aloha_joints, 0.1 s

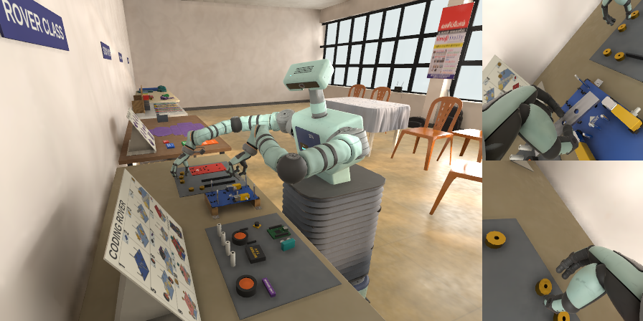R joints 75 65 -58 79 87 -59 35, 684 -288 41, 0 0 -100, 96 26 0, 37, tips 13 14 105, 20 64 106, 5 64 105. L joints 94 39 -64 120 97 -128 138, 489 12 125, 0 2 -100, -100 2 0, 8, tips 15 -24 91, 15 -52 91, 5 -38 53. Torso joints 137. Base. Camera 793 921 560, -31 -88 -35, -94 34 -1
[1.646, 0.687, -1.121, 2.100, 1.691, -2.229, 2.406, 0.10, 0.015, -0.024, 0.091, 0.015, -0.052, 0.091, 0.005, -0.038, 0.053, 1.311, 1.127, -1.014, 1.387, 1.524, -1.033, 0.618, 0.46, 0.013, 0.014, 0.105, 0.020, 0.064, 0.106, 0.005, 0.064, 0.105, 0.137, 0.000, 0.000, 0.000]

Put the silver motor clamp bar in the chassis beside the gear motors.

[1.589, 0.624, -1.151, 2.056, 1.584, -2.200, 2.408, 0.00, 0.015, -0.030, 0.089, 0.016, -0.047, 0.088, 0.005, -0.037, 0.053, 1.314, 1.129, -1.013, 1.392, 1.523, -1.036, 0.623, 0.43, 0.013, 0.016, 0.105, 0.020, 0.063, 0.105, 0.005, 0.064, 0.105, 0.136, 0.000, 0.000, 0.000]
